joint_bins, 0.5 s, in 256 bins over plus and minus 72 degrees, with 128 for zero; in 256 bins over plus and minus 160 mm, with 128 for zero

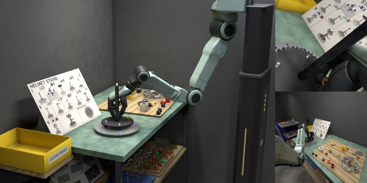R joints -54 22 102 -19 -88 18, 484 469 64, 8 -4 -100, 87 49 5, 0, tips 18 40 147, 23 65 147, 8 52 90, -13 48 80. Torso joints 627. Camera -607 2163 763, 48 -84 -27, -87 -49 0

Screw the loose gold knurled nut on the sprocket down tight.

127 129 128 127 127 129 57 128 124 128 129 125 128 128 128 128 128 128 128 128
